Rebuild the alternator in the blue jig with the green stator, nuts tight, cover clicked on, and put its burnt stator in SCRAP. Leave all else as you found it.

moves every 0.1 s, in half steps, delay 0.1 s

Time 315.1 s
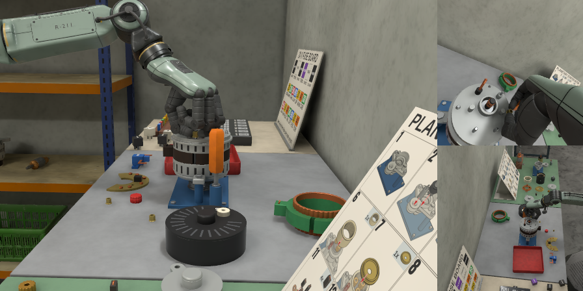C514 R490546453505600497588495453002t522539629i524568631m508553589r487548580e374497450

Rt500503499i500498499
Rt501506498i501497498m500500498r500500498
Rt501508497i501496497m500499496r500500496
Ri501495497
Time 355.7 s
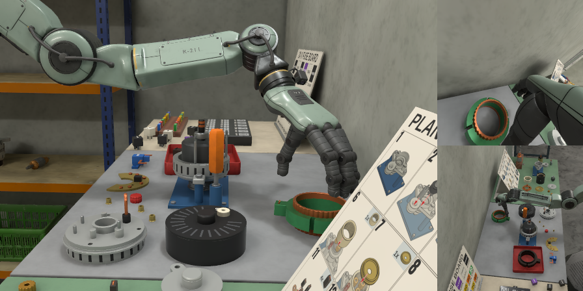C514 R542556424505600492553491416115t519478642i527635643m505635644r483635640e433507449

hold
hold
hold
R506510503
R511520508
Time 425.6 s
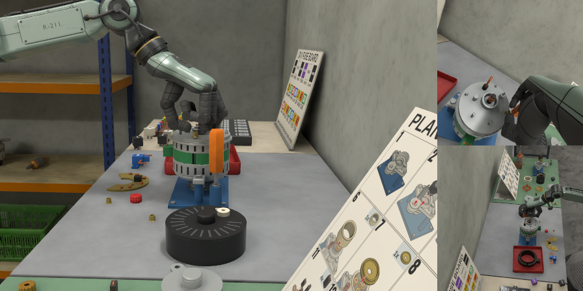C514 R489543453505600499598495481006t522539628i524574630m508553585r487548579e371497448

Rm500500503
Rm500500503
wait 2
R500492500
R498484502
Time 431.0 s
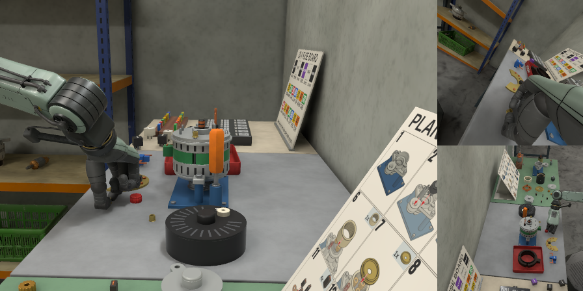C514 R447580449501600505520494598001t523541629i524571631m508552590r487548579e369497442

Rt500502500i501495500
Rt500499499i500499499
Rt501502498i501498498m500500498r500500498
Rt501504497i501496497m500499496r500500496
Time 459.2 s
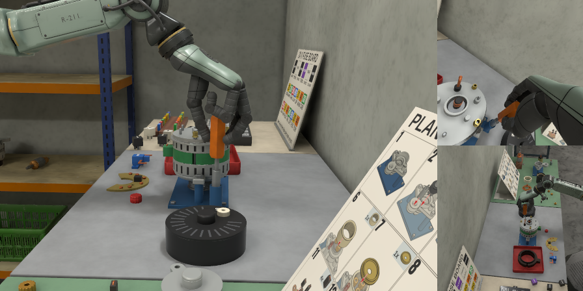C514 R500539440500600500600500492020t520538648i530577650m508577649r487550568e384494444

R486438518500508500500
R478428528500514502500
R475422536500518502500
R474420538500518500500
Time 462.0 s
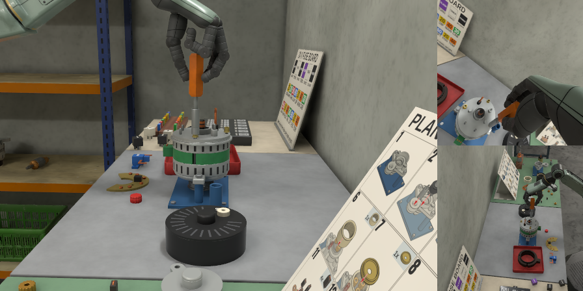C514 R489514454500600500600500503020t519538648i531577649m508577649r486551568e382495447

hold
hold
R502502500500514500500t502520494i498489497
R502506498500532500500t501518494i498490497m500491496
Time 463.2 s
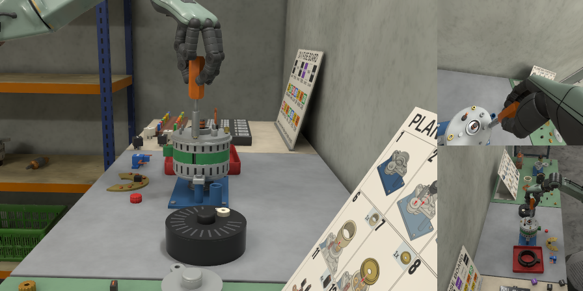C514 R489515454500600500569500428022t519536648i531578649m508578649r486551568e389492454

R502500500498546500500t500499500i500501500
R500502500498514502500t500498500i500503500m500503500
R498504500500472502500t500497500i500503500m500504500
R498502500500438502500t500496500i500502500m500503500r500499502
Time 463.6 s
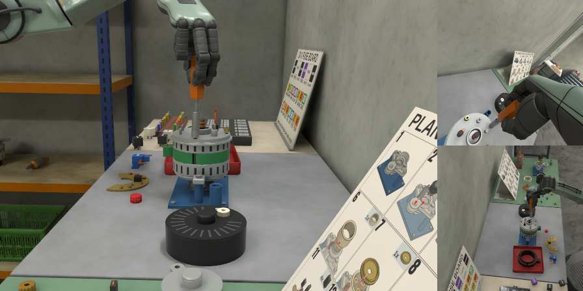C514 R490515454500600500541500409026t519535648i531580649m508580650r486551568e396489458

R498500498500422500500r500498506
R498498498502420498500r500499506
R498500500502422498500t501498500i500501500r500499507
R500500500500424500500r500499505
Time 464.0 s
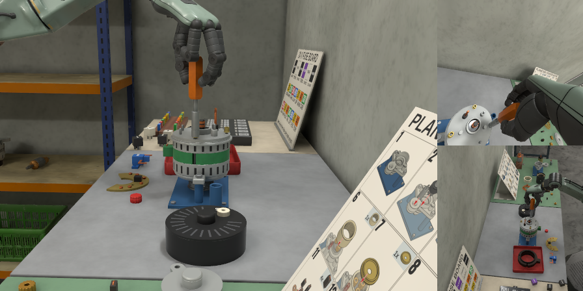C514 R490515454500600500581500442032t519531648i531582650m508582650r487550573e386493453

R500500500500426500500t501499500r500499504
R500500500500426498500t500500501r500500503
R500498498502426498500r500500502
R500498498502428500500
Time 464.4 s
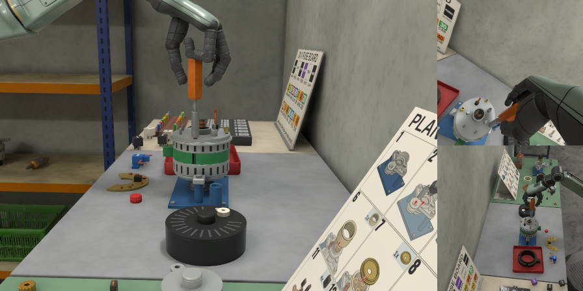C514 R490515454500600499600500495034t519530648i531583650m508582650r487549579e382495448

R500500498502428500500
R500502500502424500500
R500500500502422498500
R500498500502420500500
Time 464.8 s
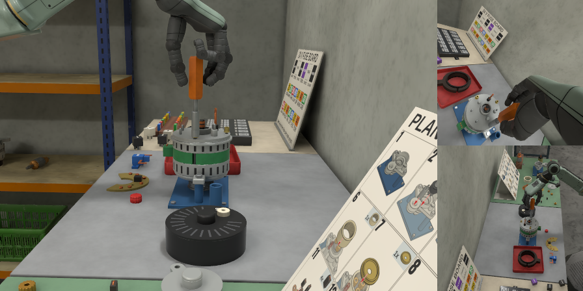C514 R490516454500600500587501549034t519530649i531583650m508583650r487549580e388493443

R500498498500418500500t500502500
R500498498500416500500t500505500i500497500m500496500
R500500500502418502500t500505500i500493500m500492500
R500498500502444502500t500505500i500490500m500495500
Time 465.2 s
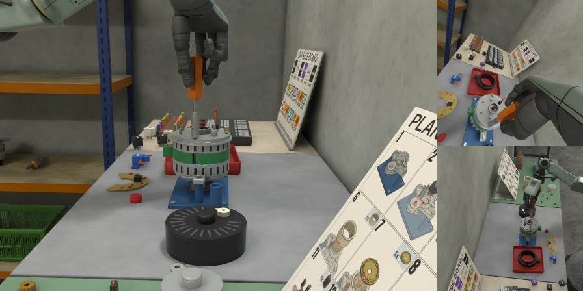C514 R490515454501600499542500591031t519532649i531582650m508582650r487549580e401487438

R500498500500478500500t500505500i500496500m500495500
R498500500500522500500t500502499i499501500m500499500
R498500500500560500500t501508497i499498499m499496498r500500499
R498500500500580500500t501515496i499494498m499493497r500500496
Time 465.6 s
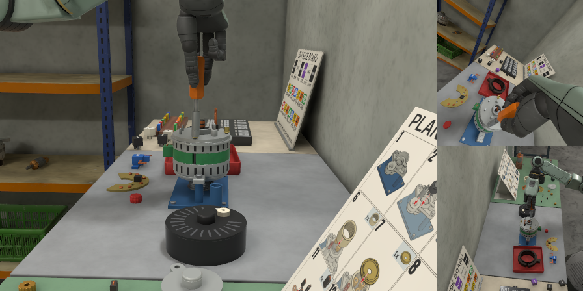C514 R490515454500600500526500597023t519535649i531577650m509576650r487549580e406484437

R500500502500584500500t501518495i499492498m499492497
R500500502500582500500i499492498m500492497r500500496
R500498502500580500500i499492498m500491497r500500497
R500498500500578498500r500500497
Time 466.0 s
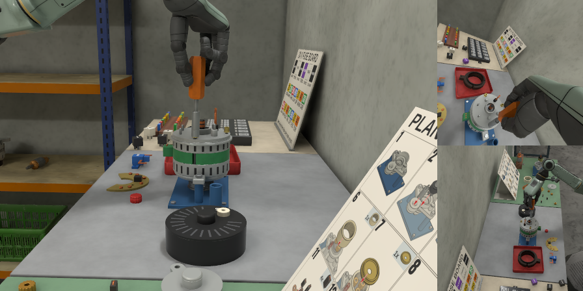C514 R490515454499600500577500564020t520537648i531576650m508576650r487549575e392491441

R500500500498576498500r500501497
R500500502498574500500r500501497
R500498502498572500500
R500498500498572500500r500501497
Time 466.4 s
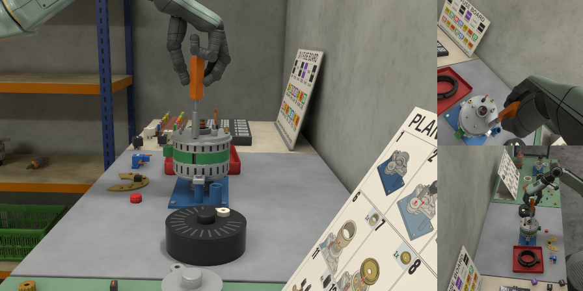C514 R490515454499600500599500512020t520537648i531575650m508576650r487550571e383495446

R502500500500572500500
R502500502500574500500
R500498502498576500500r500501499
R500500502498578500500t501515496i499493498m500492497
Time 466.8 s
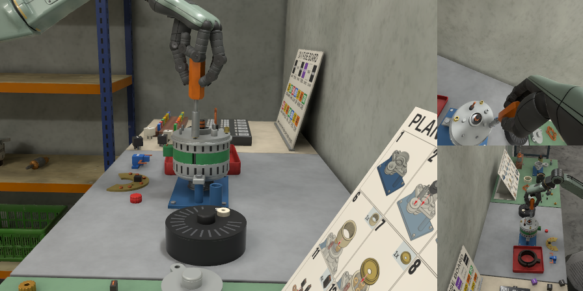C514 R490515454500600501591501458020t520537648i531575650m508576650r487550568e383494451

R502498500498580500500t500507498i499497499m500496498
R502498500500580502500t500499500i500501500m499500500r500499501
R500498502500558502500m500501500
R500498502498526502500i500501500
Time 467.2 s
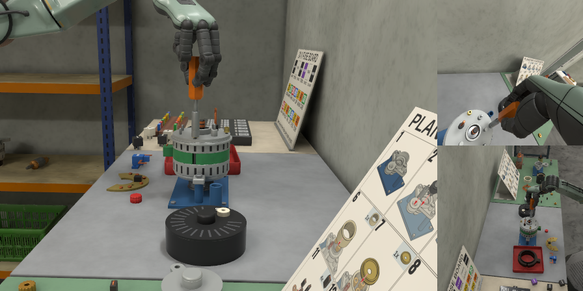C514 R490515454501600501551500414022t519535648i531576650m508576650r487551568e393490457

Rt500500499i500501500m500501500
Rt500498500i500502500m500502500
Rt500495500i500506500m500506500r500500501
Ri500505500m500505500r500499506
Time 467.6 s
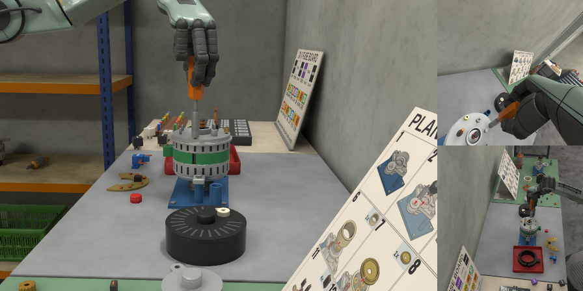C514 R489515454500600500540500409025t519534648i531578650m508578650r487550569e396489458

Rm500503500r500499507
R500500500500490500500r500499507
R500500500502460500500r500499505
R498500498502434500500
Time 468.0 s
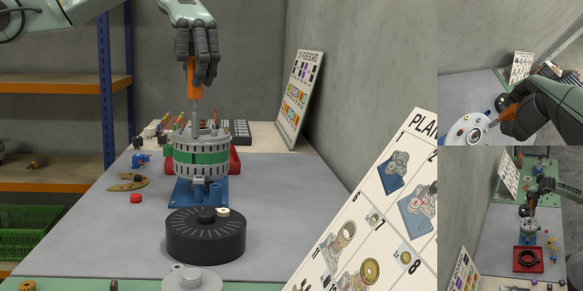C514 R490515454500600500543500410034t519530648i531583650m508583650r487549576e395489458

R498500498500424500500r500500502
R498500500500422498500
R500500500500422498500
R500500500500424498500
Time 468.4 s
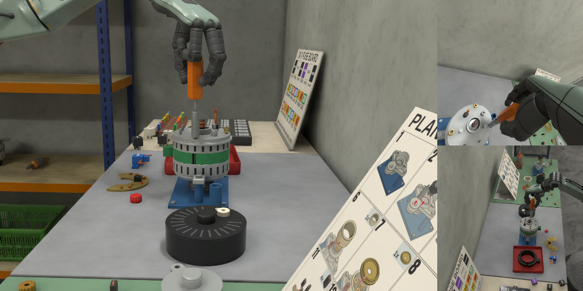C514 R490515454499600500583501445034t519530648i531583650m508583650r487549579e385494452

R500500500502428498500
R500500498502430500500
R500500498500430500500
R500500500500430498500
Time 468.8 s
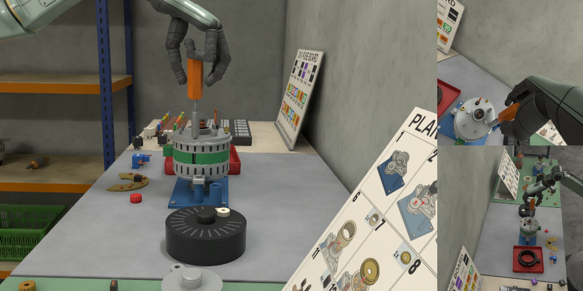C514 R490515454499600500600501498034t519530648i531583650m508583650r487549580e382495447

R500500500502430498500
R500500500502426500500
R500500498502424500500
R500500498502422502500
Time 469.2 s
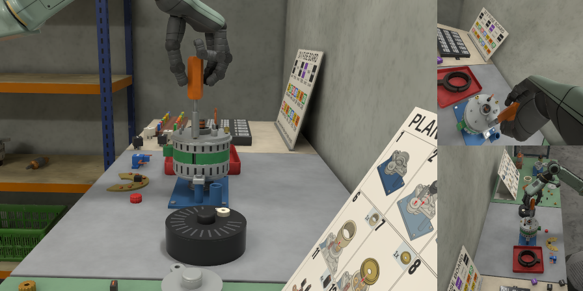C514 R489515454500600499587500550034t519530648i531583650m508583650r487549580e388493443

R500500500500420502500t500502500i500498500m500497500
R502498500500418500500t500505500i500494500m500493500
R500498500502432502500t500509500i500491500m500495500
R500498500502462502500t500504500i500495500m500494500
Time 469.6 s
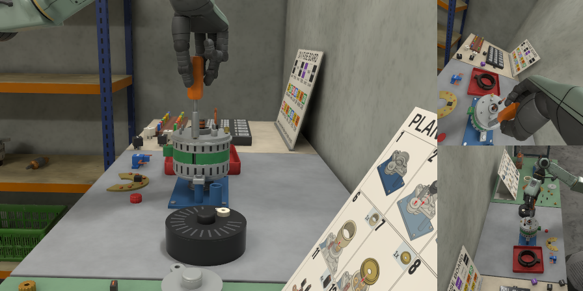C514 R490515454501600499542500591029t519532648i531580650m508580650r487549580e401487438

R500500500500500502500t500499500m500495500
R498500500500542500500t501504499i499498499m500497499r500500499
R498500500500570500500t501512497i499495499m500496498r500500496
R498500500500580500500t502519495i499493498m500494497
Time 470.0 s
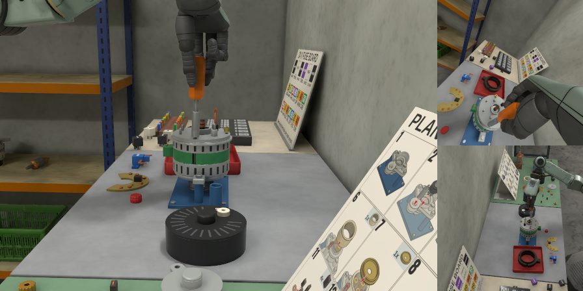C514 R490515454500600500540500592023t519533649i531575650m508575650r487549579e403486438

R498500502500580500500r500500496
R500500502500580500500t502517495i498491497m499491496r500500497
R500500500500578500500r500500497
R500500500498576498500r500501497
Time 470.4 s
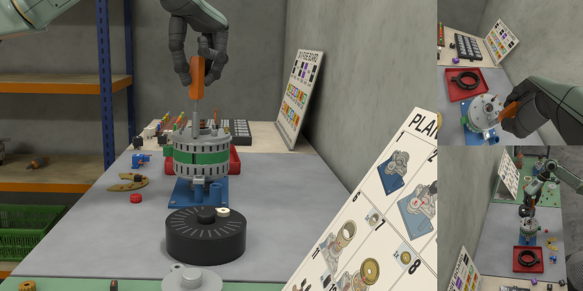C514 R490515454499600500585501553020t520536648i531575650m508576650r487549574e389493443

R500500502498574498500r500501497
R500498502498572500500
R502498500498572500500t501517495r500501497
R502500500498572500500
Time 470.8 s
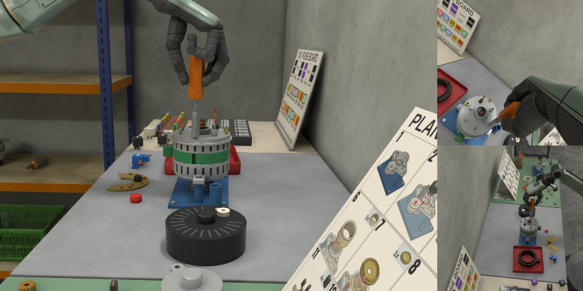C514 R489515454499600500600501500020t520536648i530575650m508575650r487550571e382495447

R500500502500572500500
R500498502500574500500t501509498i500496499m500496499
R502500500498578500500t501500500i500501500m500499500r500500501
R502500500498580500500t500499500m500501500
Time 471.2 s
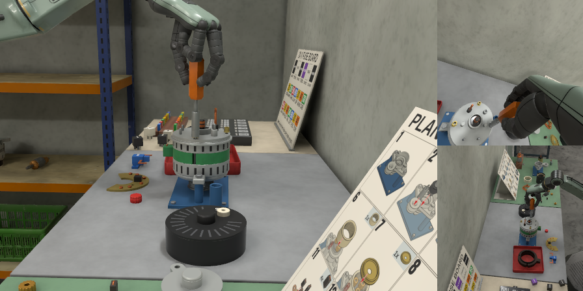C514 R489515454500600501585501447020t519536648i531575650m508576650r487551568e385494452

R500500502498580502500
R500500502498564502500t500500499i500501500m500501500
R502498500500532502500t500499500m500501500
R500500500500490502500t501495500i500506500m500505500r500499501
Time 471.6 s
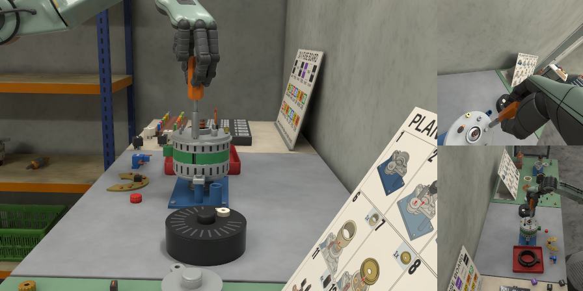C514 R490515454501600500544500410024t519534648i531576650m508577650r487551569e395490458

R498500500500452500500i500506500m500506499r500498505
R498500500500428500500m500504500r500499507
R498498498500420500500t500499500r500499507
R500498500500420500500r500500505
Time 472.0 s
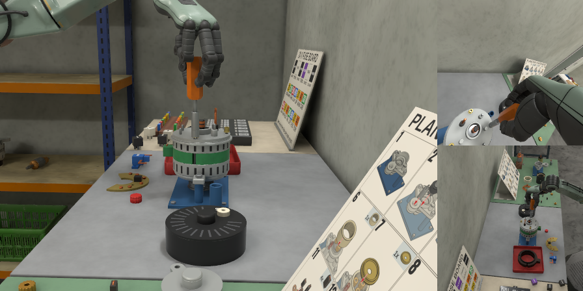C514 R490515454499600500567500426034t520529648i531582650m508583649r487549574e390492455

R500500500502424498500
R500502500502426498500
R500500500500428498500r500500501
R500498500500430498500
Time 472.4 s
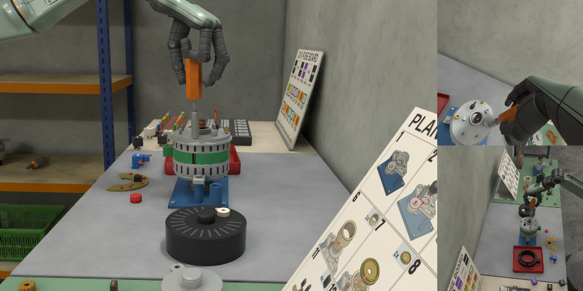C514 R490516454499600500597501475035t520529648i531583650m508583650r487549579e382495449

R500500500502430500500
R500500498502430500500
R500500498502428500500
R500500500502426500500
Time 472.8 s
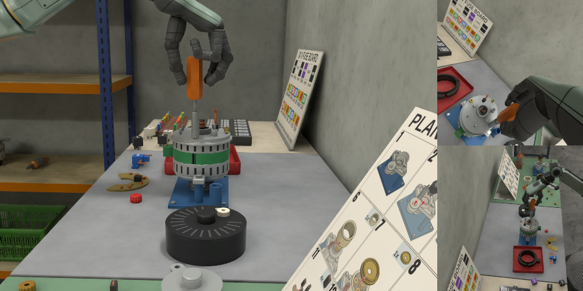C514 R490515454500600500596500528035t520529648i531583650m508583650r487549580e384494445

R500498500500422500500
R500500500500420500500
R502500500502420502500t500503500i500497500m501496500
R502500498502420502500t500507500i500493500m501492500
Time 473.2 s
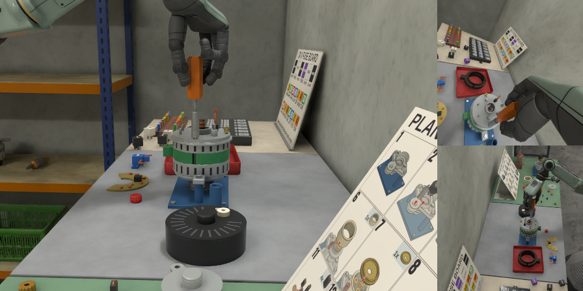C514 R489515454501600499565500576035t520529648i531583650m508583650r487549580e395490440

R500498498502440500500t500509500i500490500m500495500
R498498500502470500500t500504500i500495500m500494500
R498498502500512502500t500499500i500500499m500498499
R498500502500552502500t500506498i499499499m500494498r500500499
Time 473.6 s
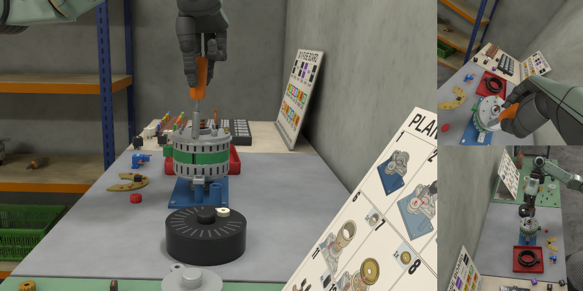C514 R490515454501600500526499596023t520534649i531574650m508578651r487549580e406485437

R498500502500574500500t501514496i499495499m499493497r500500496
R500500500500582500500t501518495i499493498m499491496
R500498500500580500500r500500496
R500498500498578500500i499494498m500490496r500500497
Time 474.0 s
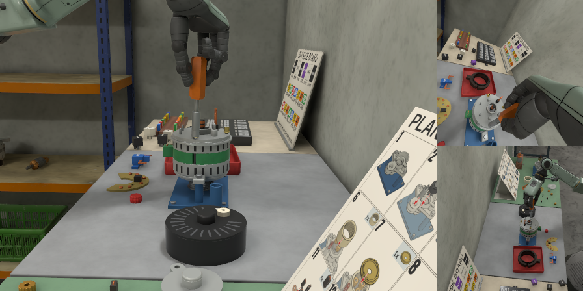C514 R490516454499600500569500573020t520536648i530573649m508576650r487549576e394490440

R500498500498578498500t502516496r500500497
R500498502498576498500r500501497
R500498502500572500500r500501497
R500500500500572500500
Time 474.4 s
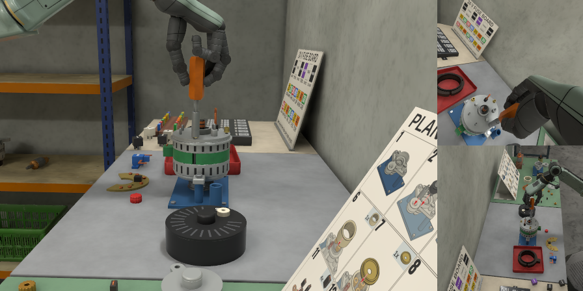C514 R490515454500600500597500522019t520536648i530572649m509576650r487549572e384494445

R500500500498572500500r500501497
R502500500498570500500
R502500502498572500500
R500498502498576500500r500501499
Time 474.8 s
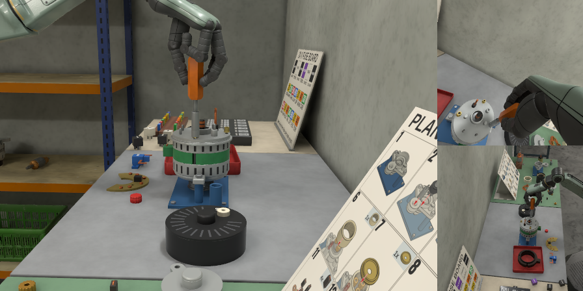C514 R490515454500600501595500469019t520536648i530572649m509576650r487550569e382495450

R500500500498578500500t501514496i500495499m499491497
R502500500500580502500t501506499i500498500m500496499
R502498502500578502500t500499500i499500500m501500500r500499501
R500498502498554502500i499501500m500501500
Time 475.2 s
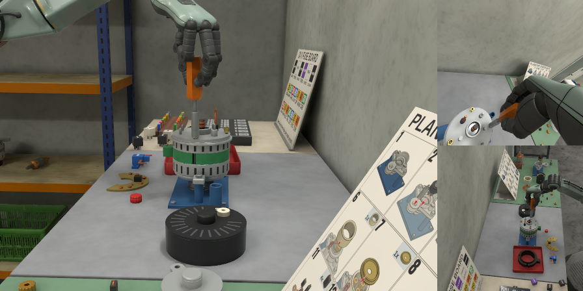C514 R490515454500600501561500421020t519536648i531573649m508577650r487551568e390492455

hold
Rt501500500i500502500m500501500
R498498500500500500500t500498500i500503500m500502500
Rt500495500i501507500m500506499r500499502
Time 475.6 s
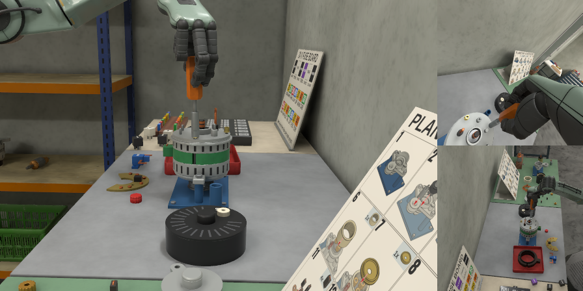C514 R490515454500600500541500409023t519534649i530574649m509578650r487550569e396489458

Rm500504499r500499506
Rt500498500i501505500r500499507
Rr500499507
hold
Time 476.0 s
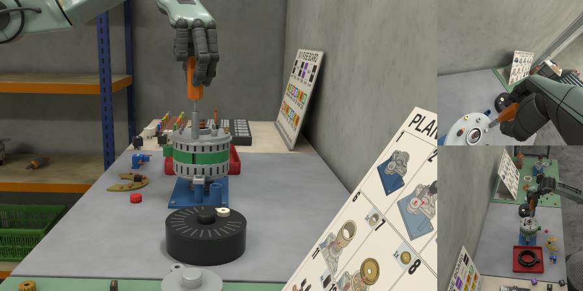C514 R490515454500600500541500409033t519530649i531581649m509583650r487549574e396489458

Rm499500500r500500503
hold
Rr500500501
hold
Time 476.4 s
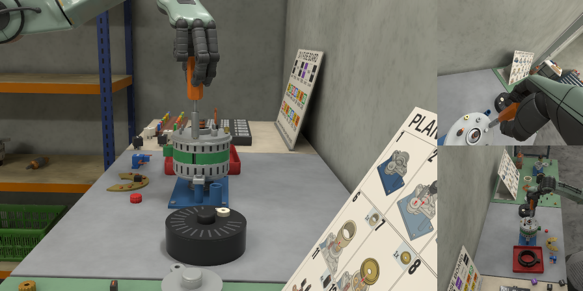C514 R489515454500600500541500409034t519530649i531582649m508583650r487549579e396489458

hold
hold
hold
hold
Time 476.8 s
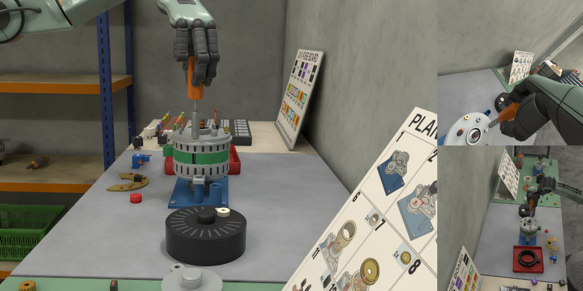C514 R489515454500600500541500409034t519530649i531582649m508583650r487548579e396489458

hold
hold
hold
hold
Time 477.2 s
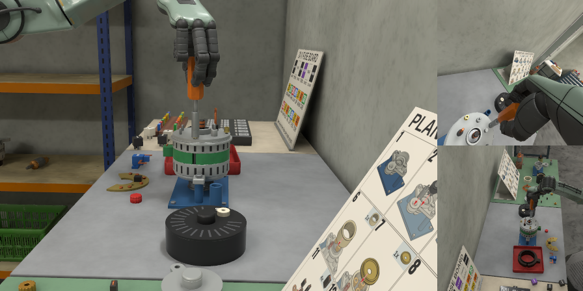C514 R490515454500600500541500409034t519530649i531582649m508583650r487548579e396489458

hold
R500500500500468500500
R500500500500436500500
R498500498500424500500
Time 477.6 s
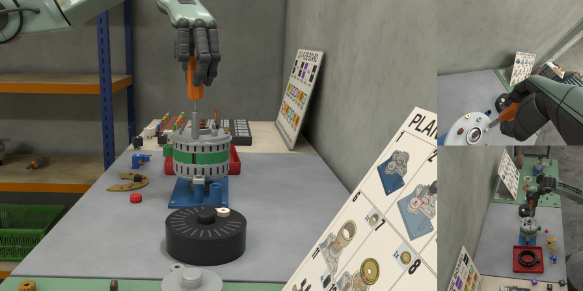C514 R490515454500600500550500413034t519530649i531582649m508583650r487548579e394490457

R498500498500422500500
R500500498500422500500
R500500500502426498500
R500500500502428498500
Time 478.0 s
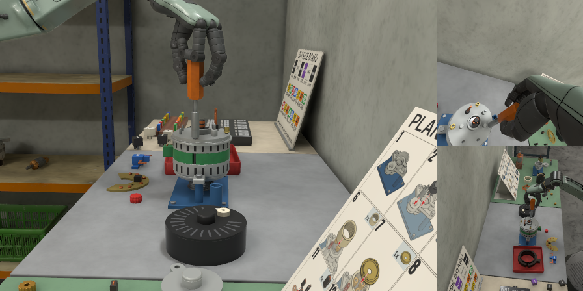C514 R490515454499600499589500455034t519530649i531582649m508583650r487548579e384494451

R500500500500428498500
R500498498500426498500
R498500498502426500500
R500500500502428500500
